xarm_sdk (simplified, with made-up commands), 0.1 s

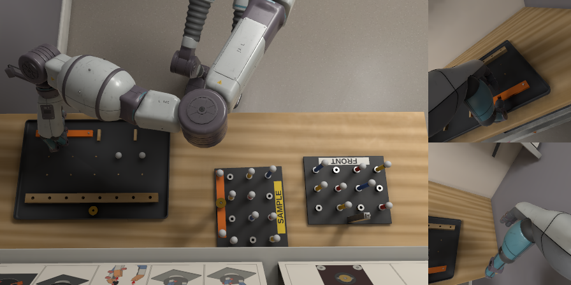R 735 -474 316, 0 0 -100, 98 -20 0, 119, tips 21 -14 152, 30 130 154, 6 130 155. L 652 -294 18, 0 1 -100, -95 -33 0, 15, tips 24 -33 133, 26 -82 135, 8 -55 93. Camera 854 236 1154, -26 -7 -96, -29 96 0
right.set_servo_cartesian([734.7, -474.2, 316.0, 179.8, 0.0, 78.4])
right.set_gripper_position(850)
right.move_thumb(21.3, -13.6, 151.9)
right.move_index(29.9, 129.6, 153.6)
right.move_middle(5.7, 130.3, 154.5)
left.set_servo_cartesian([652.1, -293.8, 17.6, 180.0, 0.4, -71.0])
left.set_gripper_position(105)
left.move_thumb(24.4, -33.3, 132.7)
left.move_index(26.1, -82.4, 135.0)
left.move_middle(8.5, -54.6, 92.7)

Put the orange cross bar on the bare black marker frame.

right.set_servo_cartesian([734.4, -474.0, 316.3, 179.8, 0.0, 78.4])
right.move_index(30.0, 129.5, 153.6)
right.move_middle(5.7, 130.2, 154.5)
left.set_servo_cartesian([652.2, -293.8, 6.8, 180.0, 0.4, -70.9])
left.move_thumb(24.3, -33.9, 131.9)
left.move_index(26.0, -81.9, 135.0)
left.move_middle(9.3, -54.3, 92.8)
